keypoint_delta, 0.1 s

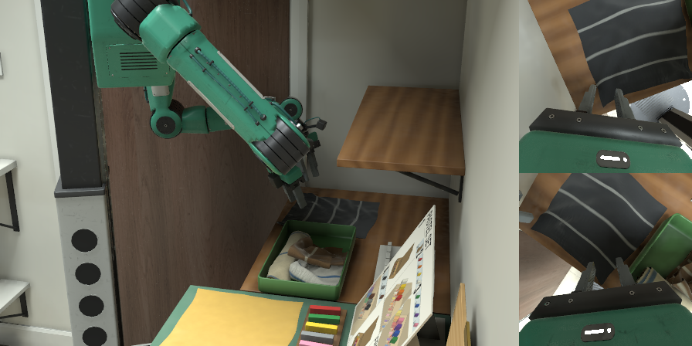R 96 751 1779, 35 91 21, 50 0 -87, 40. L 146 751 1972, 28 94 -20, -71 6 -70, 36. Base. Camera 1629, 0 35 94, 100 1 0

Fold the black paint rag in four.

R496511504498502498498502498 L502511497487503506489505504 B500500500
